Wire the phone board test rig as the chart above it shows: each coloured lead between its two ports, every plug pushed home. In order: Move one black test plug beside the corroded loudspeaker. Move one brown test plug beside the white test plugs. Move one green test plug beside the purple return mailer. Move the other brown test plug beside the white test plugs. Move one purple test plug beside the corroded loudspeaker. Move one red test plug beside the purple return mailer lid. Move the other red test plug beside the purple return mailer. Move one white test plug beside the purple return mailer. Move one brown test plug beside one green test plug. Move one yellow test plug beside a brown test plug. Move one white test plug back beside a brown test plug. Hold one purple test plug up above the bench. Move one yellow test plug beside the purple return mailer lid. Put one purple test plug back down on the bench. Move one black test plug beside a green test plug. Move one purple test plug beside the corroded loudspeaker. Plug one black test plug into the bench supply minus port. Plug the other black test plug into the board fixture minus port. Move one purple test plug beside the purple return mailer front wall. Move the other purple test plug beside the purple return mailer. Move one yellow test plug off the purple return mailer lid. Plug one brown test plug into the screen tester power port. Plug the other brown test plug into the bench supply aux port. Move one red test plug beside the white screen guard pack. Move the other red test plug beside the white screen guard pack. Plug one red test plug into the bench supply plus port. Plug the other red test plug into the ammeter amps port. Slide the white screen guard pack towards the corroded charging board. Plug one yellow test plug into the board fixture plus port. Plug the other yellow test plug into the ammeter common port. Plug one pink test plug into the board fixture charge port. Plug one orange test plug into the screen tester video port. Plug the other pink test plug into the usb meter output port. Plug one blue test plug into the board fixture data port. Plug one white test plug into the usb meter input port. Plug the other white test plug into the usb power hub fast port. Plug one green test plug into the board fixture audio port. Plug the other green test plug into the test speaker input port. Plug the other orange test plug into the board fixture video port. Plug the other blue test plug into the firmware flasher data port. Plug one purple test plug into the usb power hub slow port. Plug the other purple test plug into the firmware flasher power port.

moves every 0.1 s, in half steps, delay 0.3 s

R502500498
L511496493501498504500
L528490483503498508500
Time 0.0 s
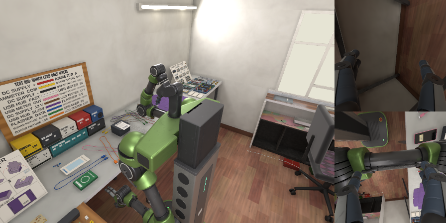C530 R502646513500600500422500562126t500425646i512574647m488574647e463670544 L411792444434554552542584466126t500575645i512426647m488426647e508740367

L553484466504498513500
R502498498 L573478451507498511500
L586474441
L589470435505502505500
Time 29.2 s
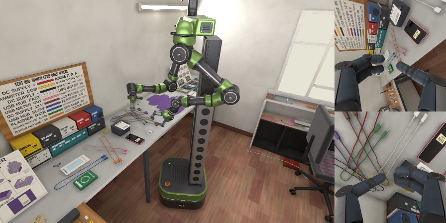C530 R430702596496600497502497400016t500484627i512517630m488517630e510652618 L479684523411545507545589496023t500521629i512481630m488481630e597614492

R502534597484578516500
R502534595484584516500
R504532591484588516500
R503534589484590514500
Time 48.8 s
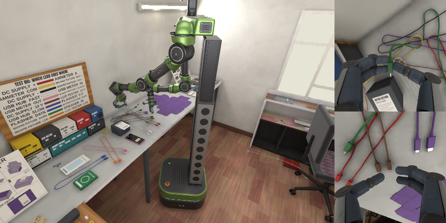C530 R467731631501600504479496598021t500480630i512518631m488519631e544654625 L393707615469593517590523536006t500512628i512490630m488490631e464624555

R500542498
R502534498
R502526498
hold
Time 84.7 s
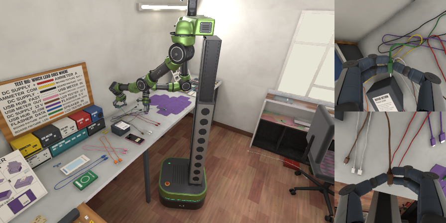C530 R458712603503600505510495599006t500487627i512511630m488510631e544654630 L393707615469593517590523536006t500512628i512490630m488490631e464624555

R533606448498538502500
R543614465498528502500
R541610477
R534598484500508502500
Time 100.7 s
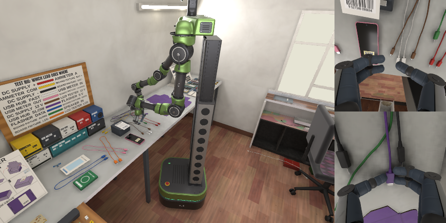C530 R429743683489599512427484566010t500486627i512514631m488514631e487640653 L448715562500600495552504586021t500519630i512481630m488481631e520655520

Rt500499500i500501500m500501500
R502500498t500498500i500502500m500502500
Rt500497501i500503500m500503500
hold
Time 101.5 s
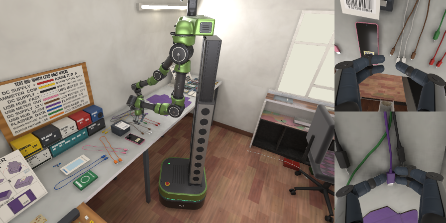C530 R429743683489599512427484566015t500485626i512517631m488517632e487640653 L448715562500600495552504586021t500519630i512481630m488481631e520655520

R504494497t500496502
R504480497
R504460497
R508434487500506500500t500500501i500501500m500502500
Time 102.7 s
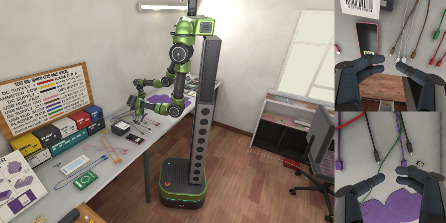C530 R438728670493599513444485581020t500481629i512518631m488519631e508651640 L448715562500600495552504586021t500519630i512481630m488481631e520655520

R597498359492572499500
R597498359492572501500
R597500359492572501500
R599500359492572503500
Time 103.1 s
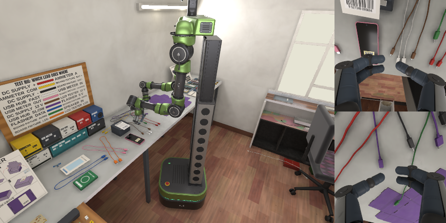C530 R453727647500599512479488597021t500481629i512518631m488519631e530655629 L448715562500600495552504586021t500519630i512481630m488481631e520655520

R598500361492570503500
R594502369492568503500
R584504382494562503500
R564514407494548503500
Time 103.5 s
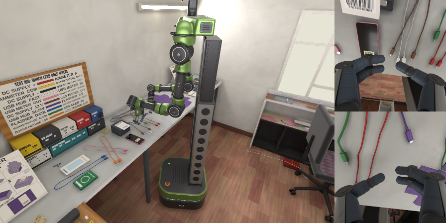C530 R469727624504600508519491598021t500481629i512518631m488519631e554652625 L448715562500600495552504586021t500519630i512481630m488481631e520655520

R544522437494532503500
R525520465
hold
R505504493
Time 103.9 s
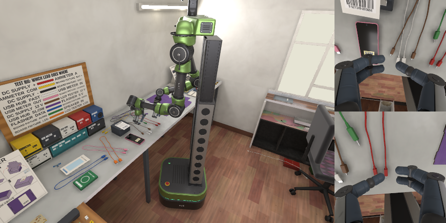C530 R482728605505600504552494585021t500481629i512518631m488519631e569647637 L448715562500600495552504586021t500519630i512481630m488481631e520655520

R502500496500502502500
R502500498
hold
hold
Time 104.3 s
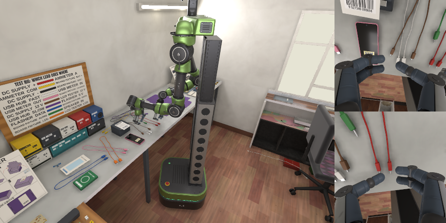C530 R485731601504600502558496582021t500481629i512518631m488519631e570646642 L448715562500600495552504586021t500519630i512481630m488481631e520655520

hold
R502516502500498500500
R501532504
R503548504500498500500
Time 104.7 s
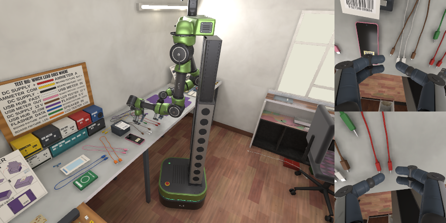C530 R485731600504600502558496581021t500481629i512518631m488519631e570646642 L448715562500600495552504586021t500519630i512481630m488481631e520655520

R503552504500498500500
R502548502
R502542500
R502534500
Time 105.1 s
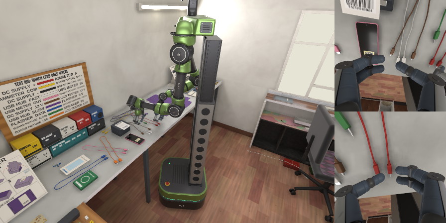C530 R486736601504600502558496582021t500481629i512518631m488519631e569647641 L448715562500600495552504586021t500519630i512481630m488481631e520655520

R502528500
hold
hold
Rt500498503
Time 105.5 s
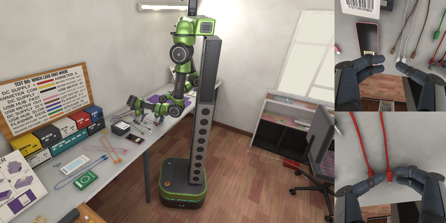C530 R486743601504600502557496582020t500481629i512518631m488519631e567648640 L448715562500600495552504586021t500519630i512481630m488481631e520655520

Rt500497503
Rt500496504
hold
Rt500502503i500495500m500495500
Rt500502502
Rt500503502i500495500m500495500
Rt500503502i500495500m500495500
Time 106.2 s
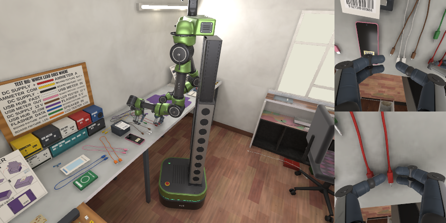C530 R485743601503600501557497582019t500483627i512518631m488519631e566648640 L448715562500600496552504586021t500519630i512481630m488481631e520655520

R505510505t500503502i500495500m500495500
Rt500503502i500495500m500495500
Rt500499501i500499499m500499499
Rt500502499i500497498m500497498
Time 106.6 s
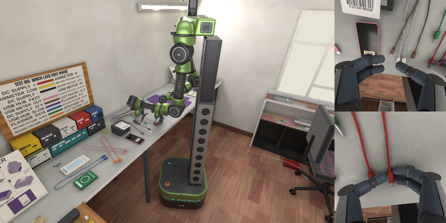C530 R485743601503600501557497582010t500486628i512513631m488514631e566648640 L448715562500600496552504586021t500519630i512481630m488481631e520655520

Rt500505497i500495497m500495497
Rt500506497i500495497m500495497
hold
hold
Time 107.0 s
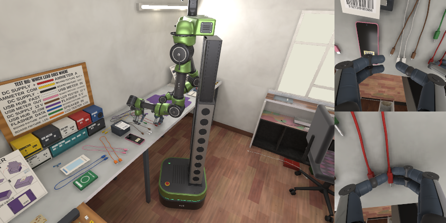C530 R485743601503600502557497582007t500487627i512511630m488512631e566648640 L448715562500600496552504586021t500519630i512481630m488481631e520655520

Rt500505499
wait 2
R506494503501498496500
R503480504501498494500
R495458507
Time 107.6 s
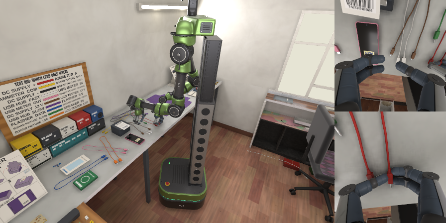C530 R485744601503600502557497582005t500488626i512511629m488511630e566648640 L448715562500600496552504586021t500519630i512481630m488481631e520655520

R480436512
R468416516
R457400521
R452390528
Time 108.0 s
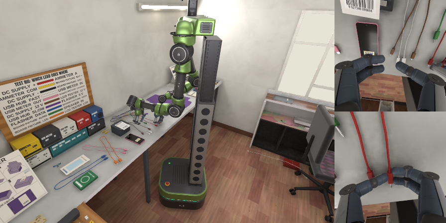C530 R485741602505600502556495582006t500488627i512511630m488511630e566648640 L448715562500600495552504586021t500519630i512481630m488481631e520655520

R447386534502498500500
R447388538502496500500
R445388539500494500500
R446390545500490500500
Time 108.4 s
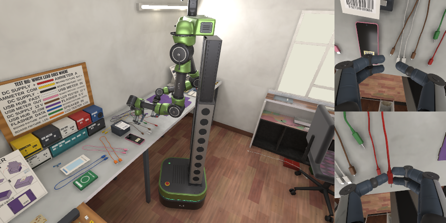C530 R478724605506600502556495582006t500488627i512511630m488511630e567648636 L448715562500600495552504586021t500519630i512481630m488481631e520655520

R445392549500486500500
R452396560502482500500
R459400567504480501500
R468408579506480501500
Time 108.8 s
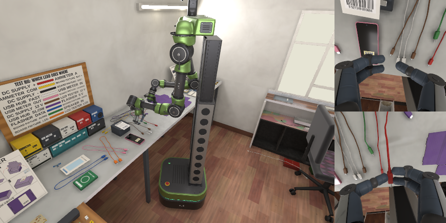C530 R469706612505600502553496585006t500488627i512511630m488511630e563650630 L448715562500600495552504586021t500519630i512481630m488481631e520655520

R477416588506478501500t500506497i500495498m500495498
R482426596507480505500
R485434601511480509500
R481442602514482514500
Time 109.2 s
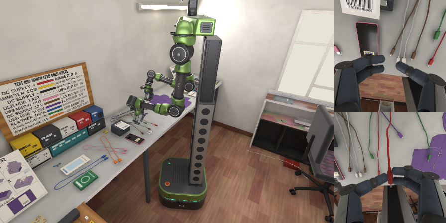C530 R462690623504600504544495590006t500488627i512511630m488511630e552653626 L448715562500600495552504586021t500519630i512481630m488481631e520655520

R477450604516484518500
R466458605519486525500
R458464608523484527500
R450470608529480528500
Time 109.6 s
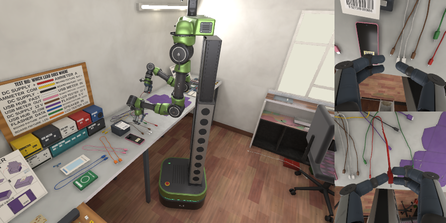C530 R458679640497600509534492594006t500488627i512511630m488511630e543654625 L448715562500600495552504586021t500519630i512481630m488481631e520655520

R446476608535474527500
R442484607541464523500
R440492603544456520500
R447508596547446512500
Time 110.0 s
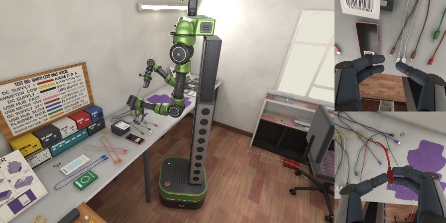C530 R451674658481596520526485595006t500488627i512511630m488511630e536655627 L448715562500600495552504586021t500519630i512481630m488481631e520655520

R459526587548440504500
R484552579547436494500
R507572571542434485500
R530590568535436476500
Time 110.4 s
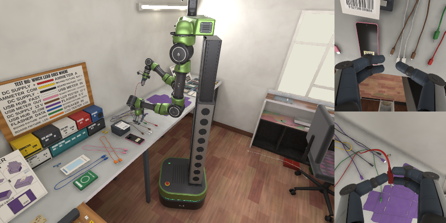C530 R441673675465586536505464593006t500488627i512511630m488511630e529655630 L448715562500600495552504586021t500519630i512481630m488481631e520655520

R544598568528440469500
R552600569520446466500
R554602569513452463500
R554602569503460464500
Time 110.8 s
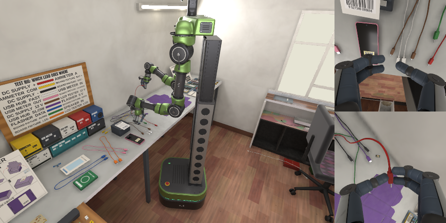C530 R440683686457581541474446580006t500488627i512511630m488511630e528655631 L448715562500600495552504586021t500519630i512481630m488481631e520655520

R552602569495468463500i500494497
R550602567488476466500
R550602563482482465500
R552602553478490467500
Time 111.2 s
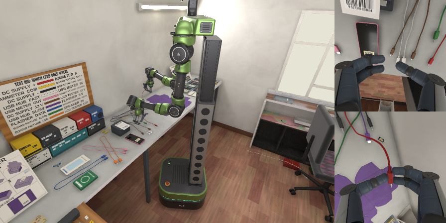C530 R449702699463586535440450562006t500488627i512511630m488511630e526655634 L448715562500600495552504586021t500519630i512481630m488481631e520655520

R553600545474496468500
R550598537477500475500
R544594532480502479500
R535586527486502486500
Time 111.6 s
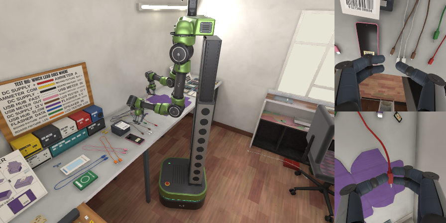C530 R458719709478595522426469560006t500488627i512511630m488511630e518653643 L448715562500600495552504586021t500519630i512481630m488481631e520655520

R527574526491502491500
R516560518
R509546511
R503528504
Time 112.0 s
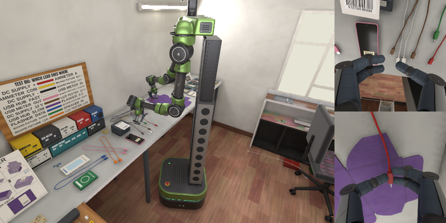C530 R464733714488599512424483563006t500488627i512511630m488511630e510648655 L448715562500600495552504586021t500519630i512481630m488481631e520655520

hold
Rt500503499i500495498m500496499
Rt500503499i500495497m500496498
R500502498t500504499i500494497m500495498
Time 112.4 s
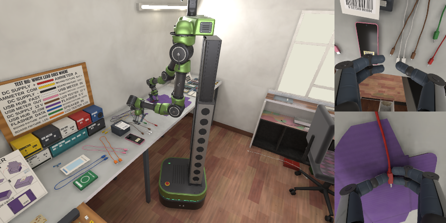C530 R466742716490599510424486563005t500489627i512511630m488511631e506645661 L448715562500600495552504586021t500519630i512481630m488481631e520655520

Rt500505498i500493496m500494496
hold
R500502498500500500500
Rm500494497
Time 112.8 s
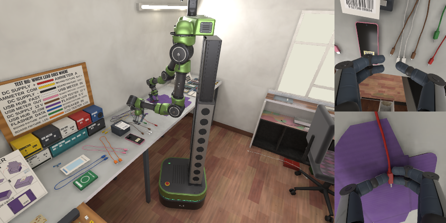C530 R466742716490599511424486563005t500489627i512512631m488512631e506645662 L448715562500600495552504586021t500519630i512481630m488481631e520655520

hold
hold
R500500498502498502500t500502499i500496498m500497498
R502500498503498504500t500500501i500499500m500499500
R502498496505498505500t500499500i500501500m500501500
